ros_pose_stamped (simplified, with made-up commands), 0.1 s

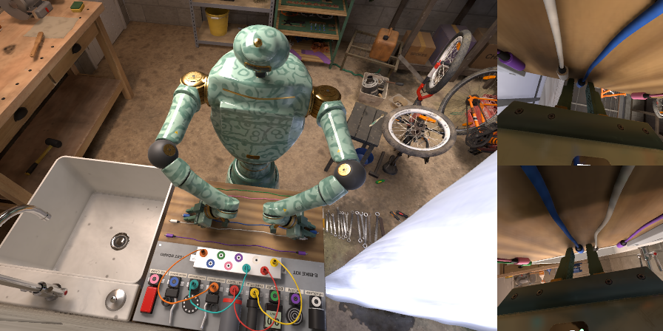R 449 -225 16, 0 -79 -61, 100 1 0, 23. L 446 270 16, 0 79 -61, -100 -1 -1, 23. Base. Camera 823 40 997, -55 -5 -83, -13 99 3
right_pose: {position: {x: 0.4487, y: -0.2247, z: 0.0157}, orientation: {x: 0.632, y: 0.637, z: -0.312, w: 0.313}}
right_gripper: {position: 0.0233}
left_pose: {position: {x: 0.4460, y: 0.2705, z: 0.0161}, orientation: {x: -0.638, y: 0.631, z: 0.310, w: 0.313}}
left_gripper: {position: 0.0233}
base: {forward: 0.0000, left: 0.0000, turn_left: 0.000}

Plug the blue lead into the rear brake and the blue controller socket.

right_pose: {position: {x: 0.4487, y: -0.2249, z: 0.0157}, orientation: {x: 0.632, y: 0.636, z: -0.312, w: 0.314}}
left_pose: {position: {x: 0.4459, y: 0.2702, z: 0.0164}, orientation: {x: -0.639, y: 0.631, z: 0.309, w: 0.313}}
